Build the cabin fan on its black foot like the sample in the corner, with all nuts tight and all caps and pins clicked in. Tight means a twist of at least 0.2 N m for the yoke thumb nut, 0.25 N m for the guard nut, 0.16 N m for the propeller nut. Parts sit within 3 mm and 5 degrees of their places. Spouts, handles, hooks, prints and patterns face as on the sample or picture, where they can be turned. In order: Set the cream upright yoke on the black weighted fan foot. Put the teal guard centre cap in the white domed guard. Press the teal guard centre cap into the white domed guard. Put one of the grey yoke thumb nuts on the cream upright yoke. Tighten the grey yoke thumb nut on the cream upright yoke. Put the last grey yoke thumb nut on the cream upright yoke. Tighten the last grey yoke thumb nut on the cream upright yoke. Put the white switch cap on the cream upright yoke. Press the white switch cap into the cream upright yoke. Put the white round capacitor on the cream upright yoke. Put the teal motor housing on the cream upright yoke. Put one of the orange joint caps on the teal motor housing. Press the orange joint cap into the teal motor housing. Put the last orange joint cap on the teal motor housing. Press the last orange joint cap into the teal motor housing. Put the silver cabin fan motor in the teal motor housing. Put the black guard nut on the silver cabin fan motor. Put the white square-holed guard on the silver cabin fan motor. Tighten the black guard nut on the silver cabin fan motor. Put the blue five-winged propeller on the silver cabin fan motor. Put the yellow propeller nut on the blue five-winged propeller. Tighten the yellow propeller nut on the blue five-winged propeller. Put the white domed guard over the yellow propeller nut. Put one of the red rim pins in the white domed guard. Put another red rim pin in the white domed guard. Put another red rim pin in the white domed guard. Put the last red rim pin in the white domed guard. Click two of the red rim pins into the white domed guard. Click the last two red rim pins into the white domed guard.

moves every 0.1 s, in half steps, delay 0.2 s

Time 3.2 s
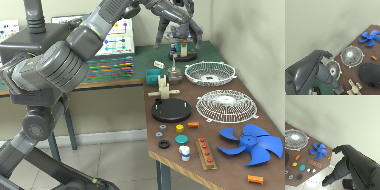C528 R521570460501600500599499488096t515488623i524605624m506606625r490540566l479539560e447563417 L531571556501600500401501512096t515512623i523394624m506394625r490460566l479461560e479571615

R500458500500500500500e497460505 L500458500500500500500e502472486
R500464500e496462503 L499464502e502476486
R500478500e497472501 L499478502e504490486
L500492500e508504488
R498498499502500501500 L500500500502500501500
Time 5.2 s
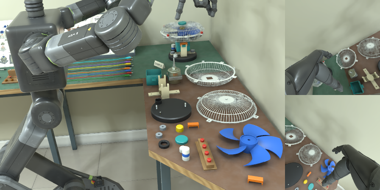C528 R542562509500600500598500521096t515488623i524605624m506606625r490540566l479539560e484554444 L520563603500600500402500479096t515512623i523394624m506394625r490460566l479461560e453567638

hold
hold
hold
hold
hold
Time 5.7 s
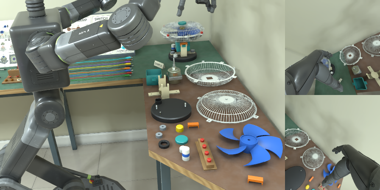C528 R543562515500600500597500525096t515488623i524605624m506606625r490540566l479539560e488554448 L517563607500600500403500475096t515512623i523394624m506394625r490460566l479461560e449567640

hold
hold
hold
hold
R496510494500502500500t500504501i500493501m500496500 L498508495500502500500t500496501i500507501m500504500
R493526488500504500500t500510501i500492501m500490500 L496522489500506500500t500490501i500513501m500510500e494506508
